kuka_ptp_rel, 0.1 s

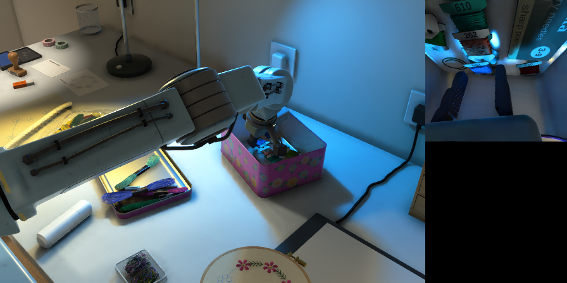R joints 13 83 47 48 -53 60 -85, 779 88 26, 14 30 -94, -99 12 -11, 41. Torso joints 532. Camera 68 -512 684, 56 59 -58, 72 -70 -2

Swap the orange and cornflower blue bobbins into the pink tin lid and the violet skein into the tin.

; hold
